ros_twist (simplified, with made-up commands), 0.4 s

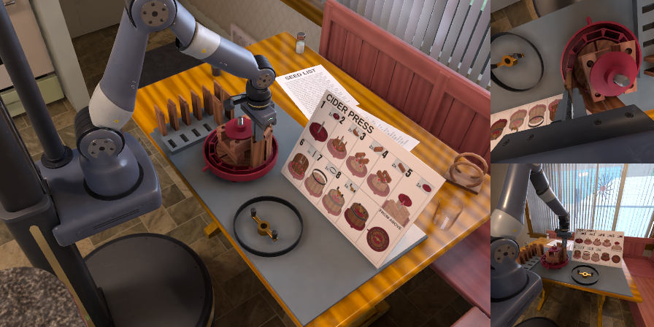R 476 -75 931, -1 0 -100, -9 100 0, 7. Base. Camera -15 -916 1862, 32 60 -73, 88 -48 0

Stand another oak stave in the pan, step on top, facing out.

twist: {linear: {x: 0.000, y: 0.002, z: -0.025}, angular: {x: 0.00, y: 0.00, z: 0.00}}
gripper: {position: 0.000}
cmd_vel: {linear: {x: 0.000, y: 0.000}, angular: {z: 0.000}}
